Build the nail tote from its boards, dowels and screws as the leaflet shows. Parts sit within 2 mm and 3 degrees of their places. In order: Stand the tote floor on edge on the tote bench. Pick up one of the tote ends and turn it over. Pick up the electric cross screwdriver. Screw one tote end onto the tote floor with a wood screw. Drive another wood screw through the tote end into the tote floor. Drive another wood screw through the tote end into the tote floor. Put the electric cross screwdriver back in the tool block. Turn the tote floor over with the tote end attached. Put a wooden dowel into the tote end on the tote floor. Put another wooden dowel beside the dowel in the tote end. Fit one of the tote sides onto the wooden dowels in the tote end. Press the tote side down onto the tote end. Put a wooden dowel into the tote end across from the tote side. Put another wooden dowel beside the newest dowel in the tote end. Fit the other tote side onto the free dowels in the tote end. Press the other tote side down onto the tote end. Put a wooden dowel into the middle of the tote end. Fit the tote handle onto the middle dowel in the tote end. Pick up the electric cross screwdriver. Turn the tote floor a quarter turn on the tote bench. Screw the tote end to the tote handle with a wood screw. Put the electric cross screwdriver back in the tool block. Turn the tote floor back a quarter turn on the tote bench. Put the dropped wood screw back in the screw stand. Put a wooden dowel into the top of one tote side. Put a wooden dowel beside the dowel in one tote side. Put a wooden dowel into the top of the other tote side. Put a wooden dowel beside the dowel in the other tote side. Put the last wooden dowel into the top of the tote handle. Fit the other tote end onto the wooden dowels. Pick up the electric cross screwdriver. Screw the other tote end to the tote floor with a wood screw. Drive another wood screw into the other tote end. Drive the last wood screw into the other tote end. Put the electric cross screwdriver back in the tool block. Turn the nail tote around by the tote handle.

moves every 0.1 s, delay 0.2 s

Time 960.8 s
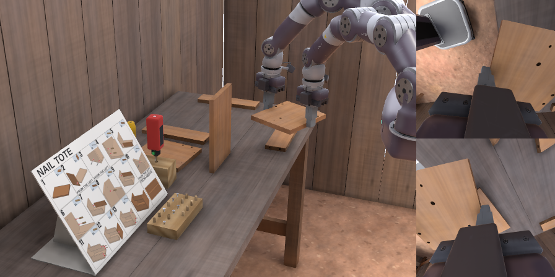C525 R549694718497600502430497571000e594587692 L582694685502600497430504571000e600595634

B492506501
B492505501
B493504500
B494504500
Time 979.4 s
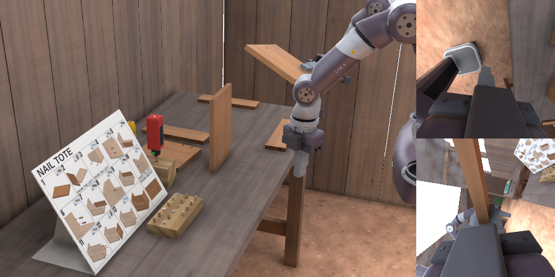C525 R569640666444482419467594502020e630595684 L557680574500600501430499572000e607574563

R520506503502486482500e502502501 L503497495e501497499
R515505503502490486500 L503498495
R510503502501494492500 L502497495
R505501500500497497500
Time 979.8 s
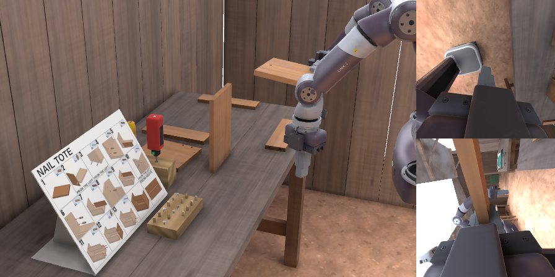C525 R578643667461498408496600500020e632595685 L558679573500600500430499572000e608573562

hold
hold
hold
B502500500
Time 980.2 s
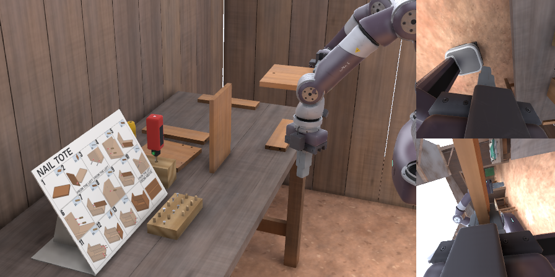C525 R579644668465501406501600501020e632595685 L558678572500600500430500572000e608573562

B508499500
B516498500
L499500500 B525496500
B534495499
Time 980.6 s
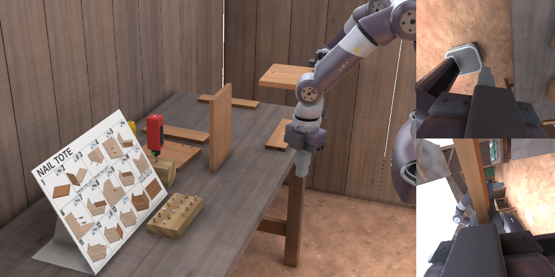C525 R577644669465501406501600501020e629595687 L556678573499600501430499572000e605573563

B542494499
B550494499
B556493500
R499499500499500501500 B560492500
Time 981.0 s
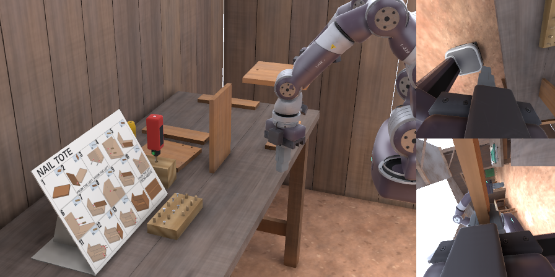C525 R562644677464501407501600501020e614595695 L541678581500600500430499572000e590573571

B565491499
B568491499
B571490499
B572490499
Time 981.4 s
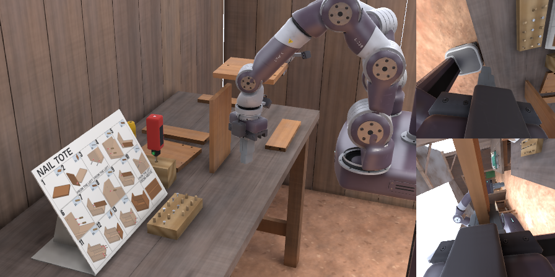C525 R538644690464500407501600500020e590595708 L517678594500600500431500572000e567573584

B572490499
B570491499
B567491499
B564491499
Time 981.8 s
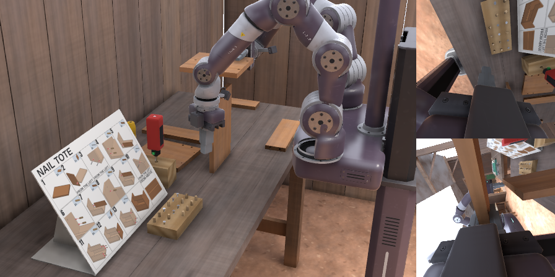C525 R511644705464500407501600500020e564595722 L489678609500600500431500572000e540573598

B560492500
B554493500
B547494499
B539495499
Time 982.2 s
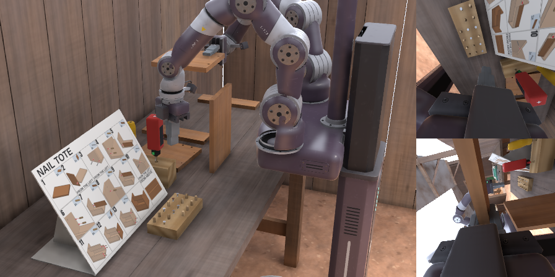C525 R489644717464500407501600500020e542595734 L467678621500600500431500572000e517573610

B532496500
B524496500
B515498500
B507499500
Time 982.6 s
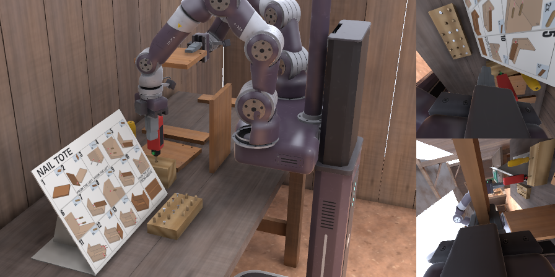C525 R477644724464500407501600500020e529595741 L454678628500600500431500572000e505573617

hold
hold
hold
hold
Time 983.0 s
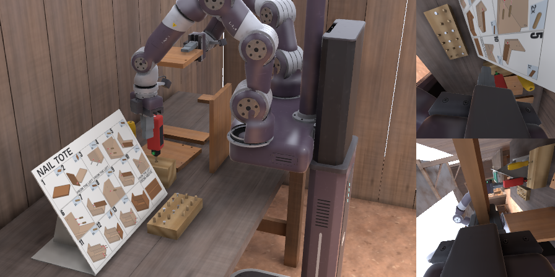C525 R476644724464500407501600500020e528595742 L453678629500600500431499572000e504573618

hold
hold
hold
L502495502500503500510
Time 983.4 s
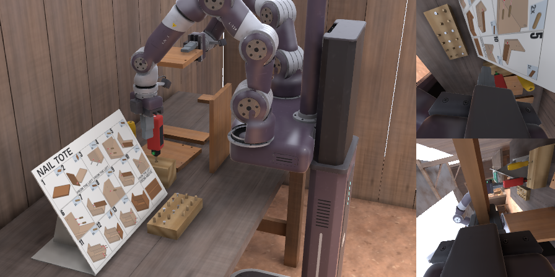C525 R475644725464500407501600500020e528595742 L453678629500600500431500572000e503573618

L502490505500508500527
Re499502500 L502484510500515500500e504492502
L503481514500521500520
L503480517500525500500
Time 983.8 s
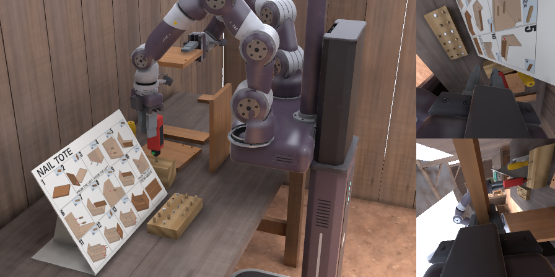C525 R475644725464500407501600500020e528595742 L453675631500600500440500580027e505571619

R501499499 L504483518500527500516
L505487519500528500500
L504491519500527500506
L504494520500527500500
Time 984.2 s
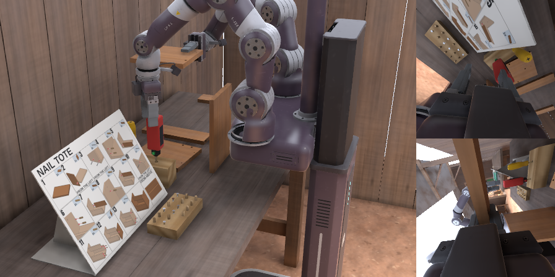C525 R475644725464500407501600500020e528595742 L454668639500600500474500597063e508569620

L504498522500527500500
L504500523501526500500
L504502521501523500500
L503502516500517500500
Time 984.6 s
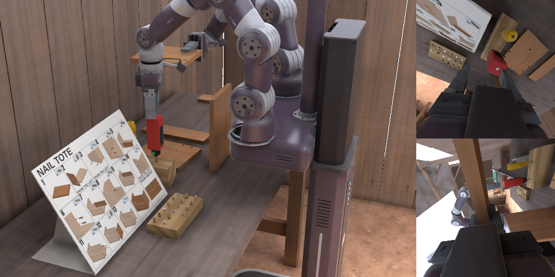C525 R475644725464500407501600500020e528595742 L455667648500600500513500599069e507570623

L502501510500511500500
L501500505
L501500501501502500500
hold
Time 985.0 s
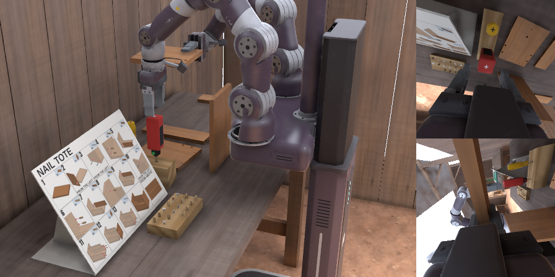C525 R475644725464500407501600500020e528595742 L456667654500600500531500595069e506570625

hold
L501499499
hold
hold
L501499498
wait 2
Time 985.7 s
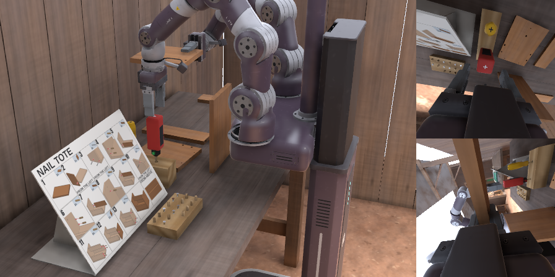C525 R475644725464500407501600500020e528595742 L456668654500600500531500595069e506570625

hold
L500505499
L500513499499500500500
L500524499499500499500
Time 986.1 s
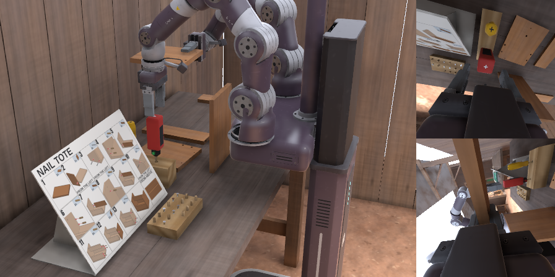C525 R475644725464500407501600500020e528595742 L456668654500600500531500595069e506570625

L500532500
L500537499
L501536499
L501531499
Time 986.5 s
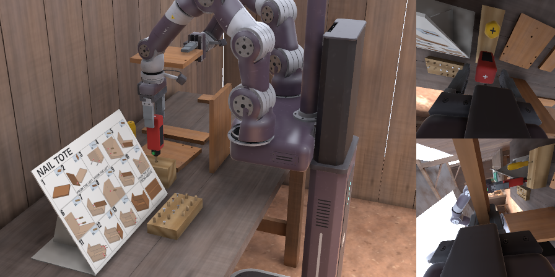C525 R475644725464500407501600500020e528595742 L456681654501600499531501595069e499575629

L501523499
L501514498
L501507498
L501503499
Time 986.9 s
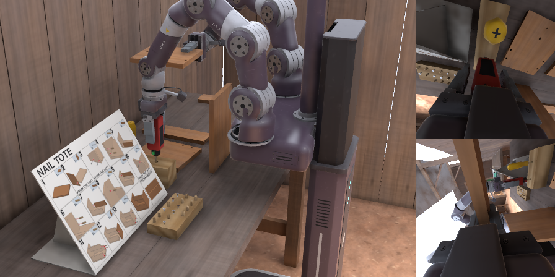C525 R475644725464500407501600500020e528595742 L456691653501600499531500595069e494579632

hold
hold
hold
L500499499500500500460
L500499499500500500460
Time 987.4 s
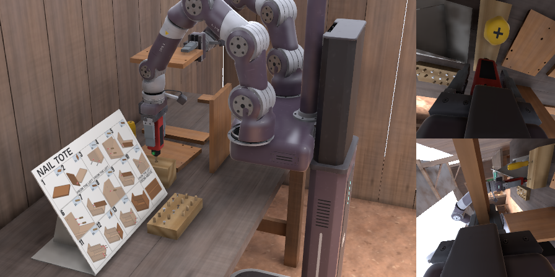C525 R475644725464500407501600500020e528595742 L456692653501600499531500595069e493580632

L501499499500500500460
L501499499500500500490
L501499499500500500490
L501499499500500500490
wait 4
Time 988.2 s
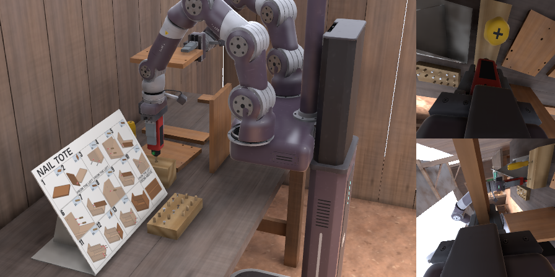C525 R475644725464500407501600500020e528595742 L456692653501600499531501595046e493580632

L501492499
L501483499
L501467500
L501455500
L501453500
L500460499
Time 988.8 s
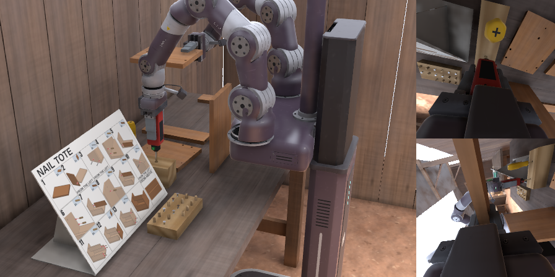C525 R475644725464500407501600500020e528595742 L456683654501600499531501595046e499575629

L500474499
L500486500
hold
hold
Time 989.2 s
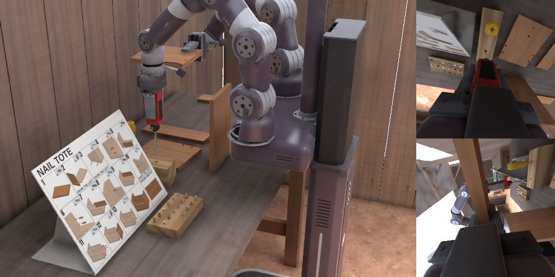C525 R475644725464500407501600500020e528595742 L456670654501600499531501595046e504571626

hold
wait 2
R501496499 L500496499
R501491499e500493500 L500491499e500493500
R501486499e499487500 L501486499e500487500
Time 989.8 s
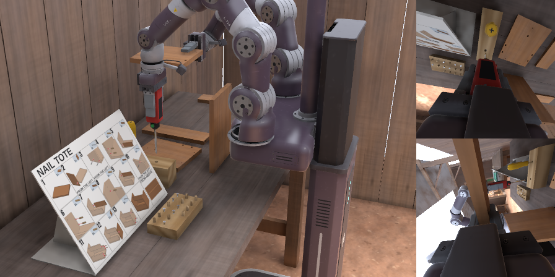C525 R475644725464500407501600500020e528595742 L456669654501600499531501595046e504571626

R501482499e499483501 L501481499e500482500
R501478499e500480500 L501478499e501480500
R501473499e501477498 L501473499e502478499
R501472499e501477498 L501473499e502478499
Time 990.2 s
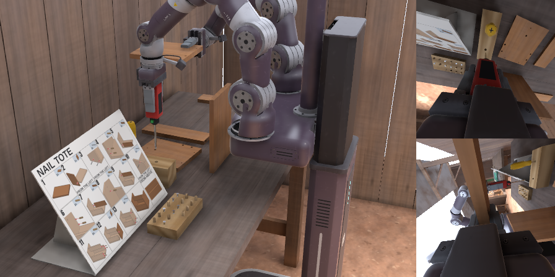C525 R475638725464501407501600500020e528588742 L456663654501600499531501595046e505564626

R501476499e500479499 L501475499e501479500
R501478499e500480500 L501477499e500479500
R501479499e499480501 L501479499e499479501
R501478499e499479500 L501479499e499479501
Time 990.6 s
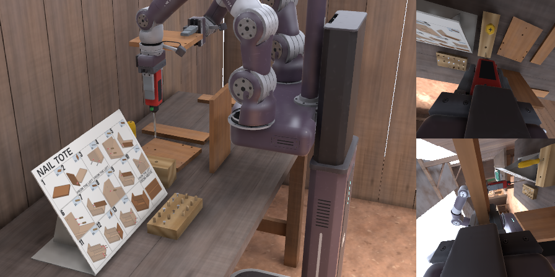C525 R475628725464501407501600500020e528579741 L456653654501600499531501595046e505555626

R501477499e500479500 L501477499e500479500
R501478499e500480500 L501478499e500479500
R501477498e500479500 L501477499e500479500
R501477498e500479500 L501478499e500479500
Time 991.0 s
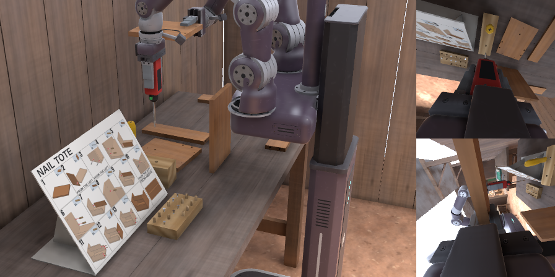C525 R475619725464501407501600500020e528570741 L455644654501600499531501595046e505546626

R501478499e500480500 L501478499e500480500
R501479499e500481501 L501479499e500480500
R501479499e499481501 L501479499e500480500
R501478499e500480500 L501478499e500479500
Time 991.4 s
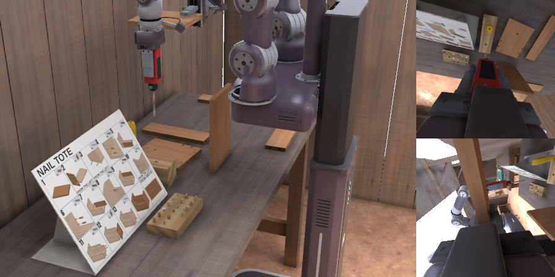C525 R475611725464501407501600500020e528561741 L456636654501600499531501595046e505538626

R502478499e500480500 L501478498e500479500
R502478499e500480500 L501478498e500479500
R501478499e500480500 L501478499e500480500
R501478499e499480500 L501478499e500480500
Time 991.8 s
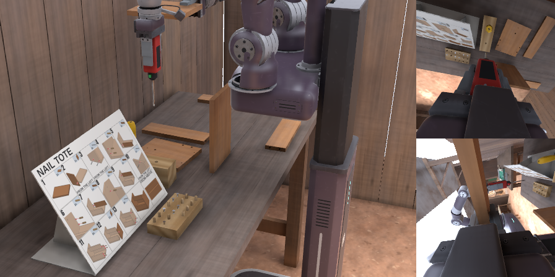C525 R475602725464500407501600500020e528553741 L456627654501600499531501595046e505529626

R501479498e499480500 L501479499e499480501
R501478498e499480500 L501478499e500479500
R501477499e500480500 L501478499e500479500
R501478499e500480500 L501478499e500480500
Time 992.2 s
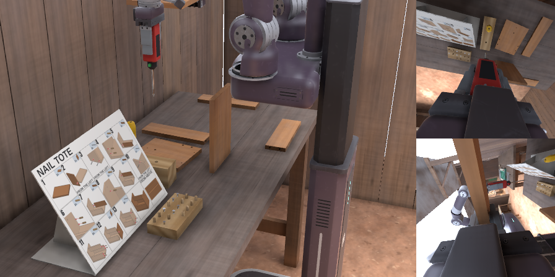C525 R475594725464500407501600500020e528544741 L455619654501600499531501595046e505521626

R501480499e499481501 L501480499e499480500
R501483499e498483502 L501483499e498481501
R501487499e498487502 L501487499e497484502
hold
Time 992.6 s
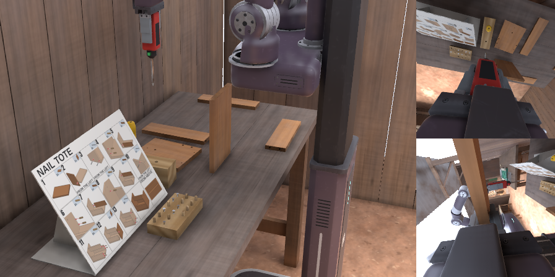C525 R475586725464501407501600500020e528536742 L455611654501600499531501595046e505512626

hold
R502497498
hold
L502497498
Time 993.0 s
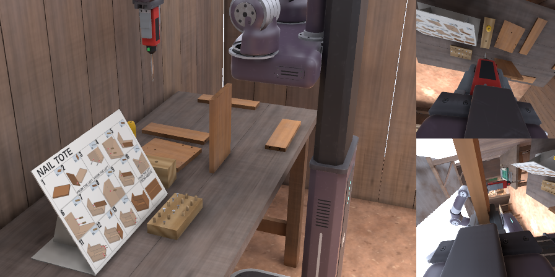C525 R475584725464500407501600500020e528535742 L455609654501600499531501595046e504510626

R501498499
B498496500
B493486500
B485473501
